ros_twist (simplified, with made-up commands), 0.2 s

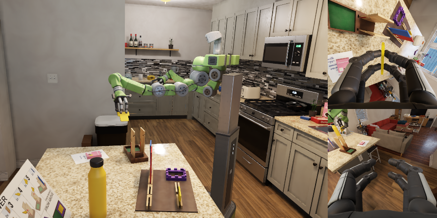R 660 -48 1275, 20 91 -37, 97 -22 -1, 27, tips 18 -22 147, 18 21 146, -18 21 147, -18 -21 147. L 356 737 1213, -55 32 -77, -72 29 63, 0, tips 19 8 144, 18 -7 144, -18 -7 144, -18 8 144. Base. Camera -660 1894 1620, 51 -83 -24, -85 -53 4

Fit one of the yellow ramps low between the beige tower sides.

right_twist: {linear: {x: -0.005, y: 0.008, z: 0.003}, angular: {x: 0.00, y: 0.00, z: 0.00}}
right_gripper: {position: 0.028}
right_thumb: {thumb_x: 0.000, thumb_y: 0.000, thumb_z: 0.000}
right_index: {index_x: 0.000, index_y: 0.000, index_z: 0.000}
right_middle: {middle_x: 0.000, middle_y: 0.000, middle_z: 0.000}
right_ring: {ring_x: 0.000, ring_y: 0.000, ring_z: 0.000}
left_twist: {linear: {x: -0.005, y: 0.008, z: -0.003}, angular: {x: 0.00, y: 0.00, z: 0.00}}
left_gripper: {position: 0.000}
left_thumb: {thumb_x: 0.000, thumb_y: 0.000, thumb_z: 0.000}
left_index: {index_x: 0.000, index_y: 0.000, index_z: 0.000}
left_middle: {middle_x: 0.000, middle_y: 0.000, middle_z: 0.000}
left_ring: {ring_x: 0.000, ring_y: 0.000, ring_z: 0.000}
cmd_vel: {linear: {x: -0.001, y: 0.002}, angular: {z: 0.01}}
